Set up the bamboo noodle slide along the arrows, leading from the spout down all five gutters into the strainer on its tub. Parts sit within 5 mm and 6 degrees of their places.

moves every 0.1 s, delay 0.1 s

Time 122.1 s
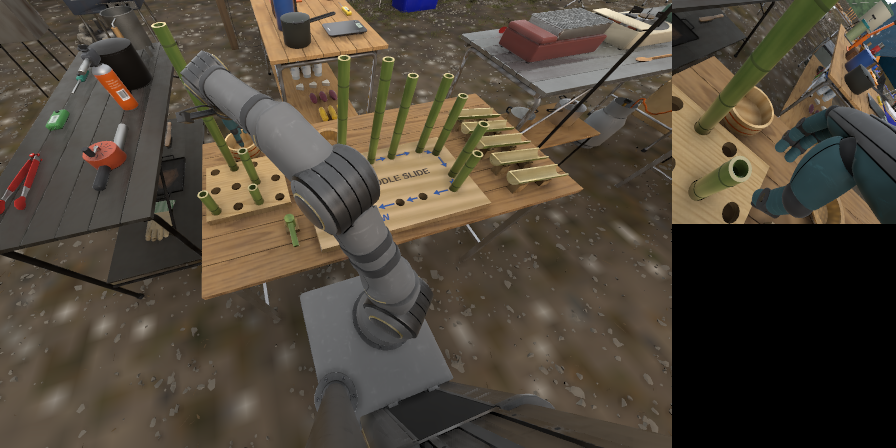C559 R436600380500600500475500597041t513513604i518566605m503566605e500556299 E483559

R493514501500496500500
hold
hold
hold
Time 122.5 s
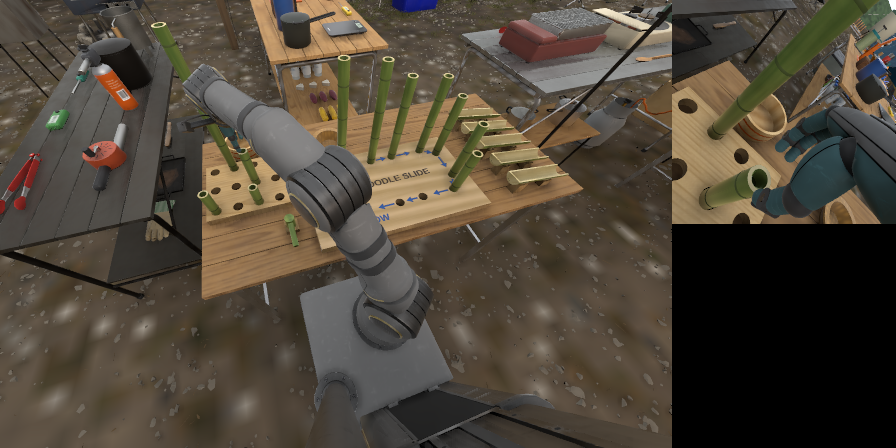C559 R433604381500600500471500596041t513513604i518566605m503566605e498558301 E483559

hold
hold
hold
R502499501
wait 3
R502510500
R502521500
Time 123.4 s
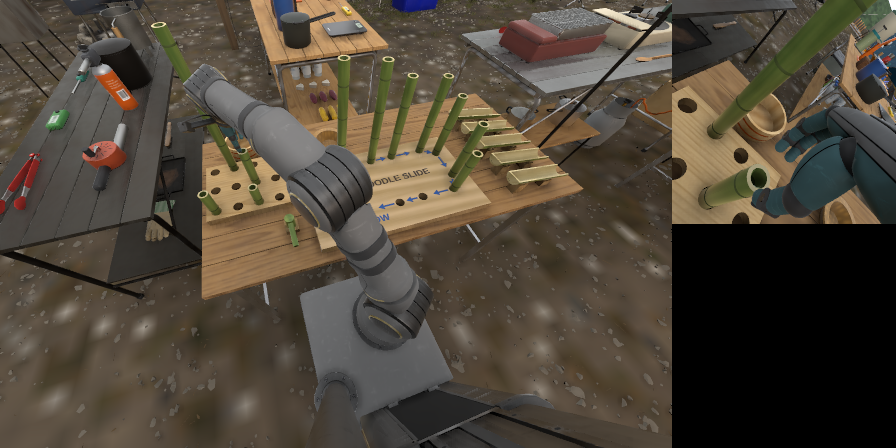C559 R433604381500600500471500596041t513513604i518566605m503566605e499558301 E483559

R501531500
R501535501
R501531500
R501524500
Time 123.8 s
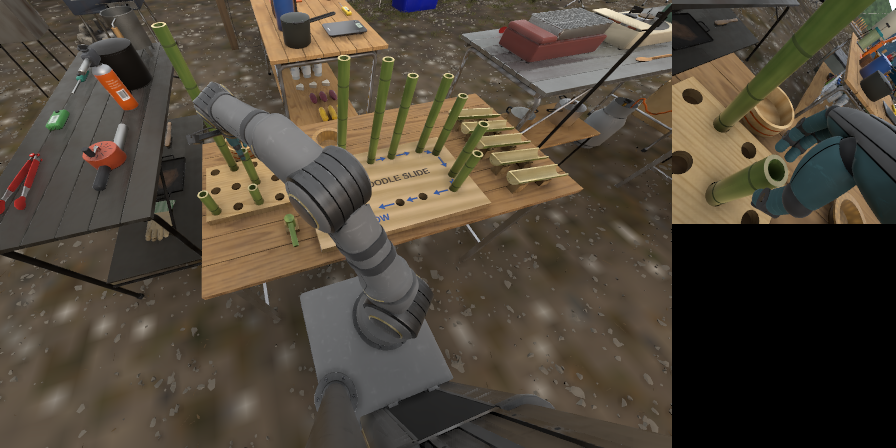C559 R433613381500600500471500596041t513513604i518566605m503566605e498558300 E483559

R501514500
hold
R501501501
Rt500504500i500497500m501497500
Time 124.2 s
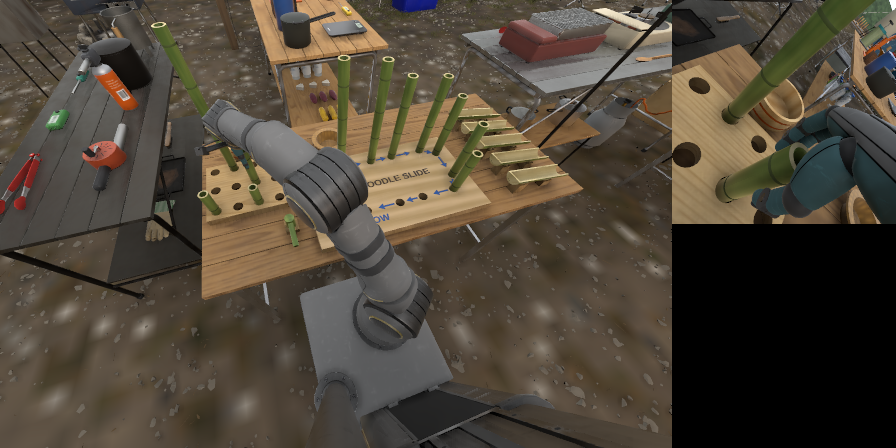C559 R433619381500600500471500596041t513513604i518566605m503566605e497558301 E483559

Rt500506500i500495500m501495500
Ri500495500
Rt500505500i500495500m500495500
Rt500504500i500495500m500495500
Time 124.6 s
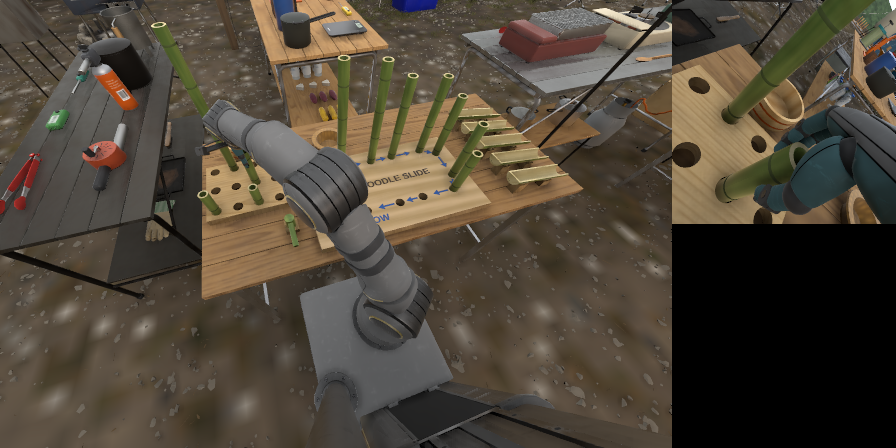C559 R433619381500600500471500596033t513516605i518563605m504562605e497559301 E483559

Rt500504500i500495500m500495500
Rt500504500i500495500m500495500
Rt500499500i500499500m500495500
Rt500504499i500497499m500499500
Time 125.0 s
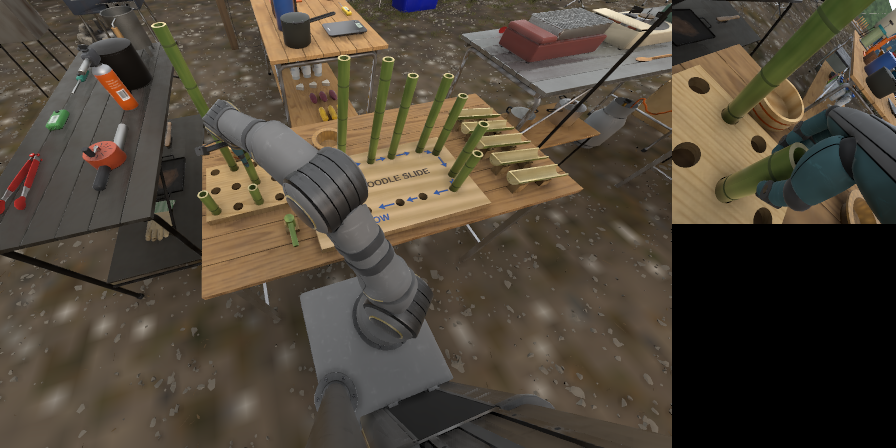C559 R433619381500600500471500596024t513520605i518557606m504557605e497559301 E483559

Rt501511497i500494498m500499499
Rt501518495i500491497m500498498
Rt501517495i500490497m500496498
Rm500494498
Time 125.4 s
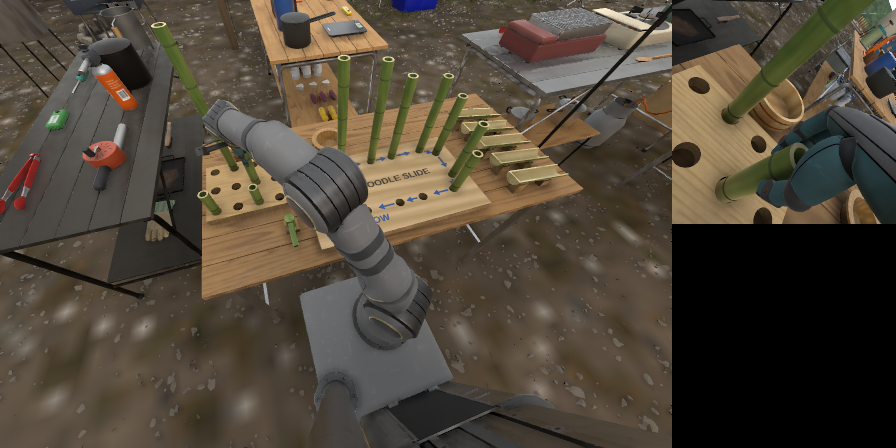C559 R433619381500600500471500596022t513521604i518556605m504556605e497559301 E483559

Rt502515496i499489497
hold
hold
R501490500
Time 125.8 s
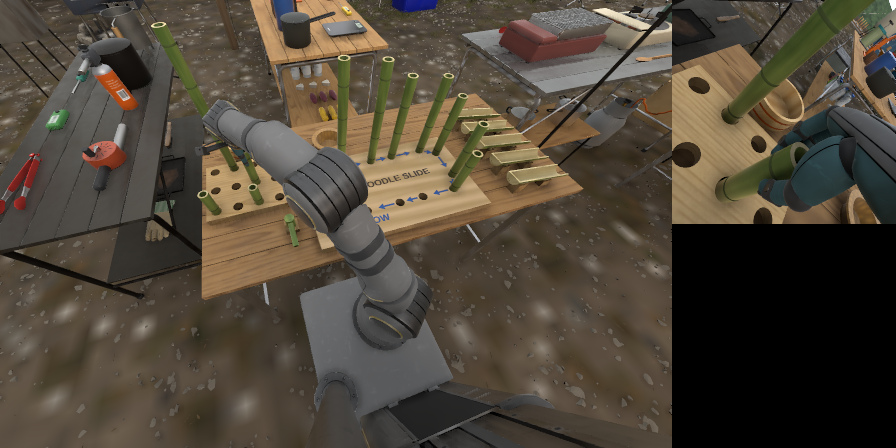C559 R433619381500600500471500596021t512522604i518556605m503556605e497559301 E483559

R501481500
R502472500500501501500
R505470500501503500500
R514470499501507500500
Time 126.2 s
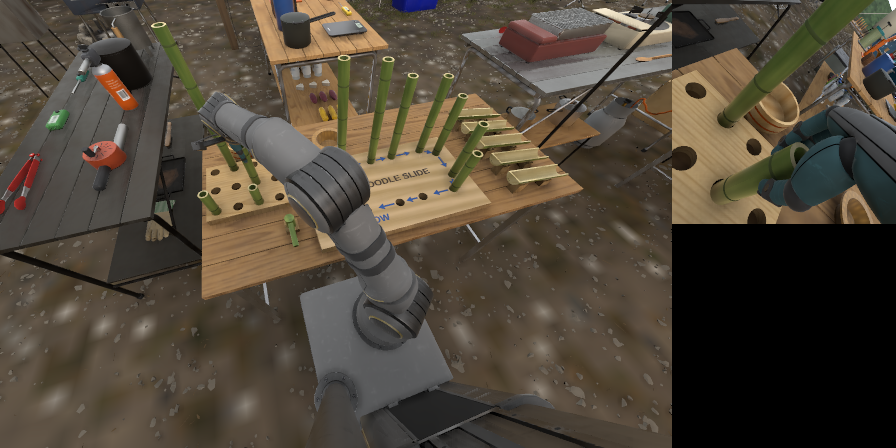C559 R434614381500600500471500596021t513522604i518556605m503556605e498558300 E483559

R525474498502511500500
R541480496502515500500
R553486494503518500500
R563491493503519500500
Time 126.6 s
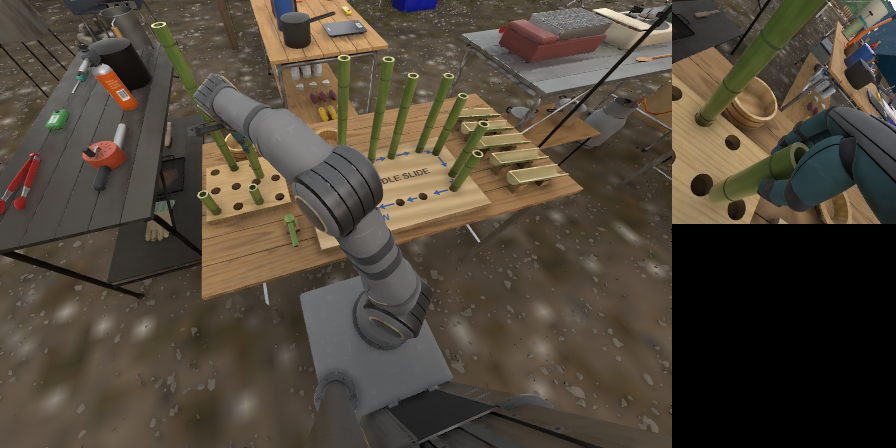C559 R441605380500600502481498598021t513522604i518556605m503556605e502554297 E483559

R568494492503519499500
R570497492503519499500
R571498492502519499500
R570500492502519499500
